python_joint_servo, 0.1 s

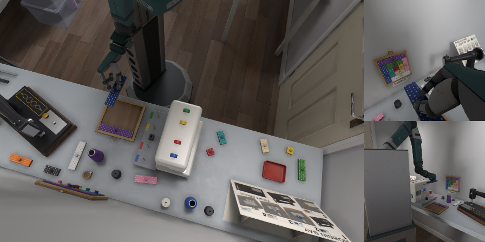R joints 75 34 142 -55 62, 218 -455 324, 65 -38 -66, -50 -87 1, 3, tips 16 33 124, 16 58 125, 7 44 68. Torso joints 838. Base. Camera 664 -634 1141, -18 28 -94, 77 64 5
arm.servo_j([1.313, 0.596, 2.477, -0.952, 1.080])
arm.gripper.move(0.003)
arm.move_thumb(0.016, 0.033, 0.124)
arm.move_index(0.016, 0.058, 0.125)
arm.move_middle(0.007, 0.044, 0.068)
torso.move(0.838)
base.move(0.000, 0.000, 0.000)

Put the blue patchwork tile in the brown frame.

arm.servo_j([1.301, 0.733, 2.432, -1.045, 1.082])
arm.gripper.move(0.000)
arm.move_thumb(0.016, 0.036, 0.123)
arm.move_index(0.017, 0.055, 0.124)
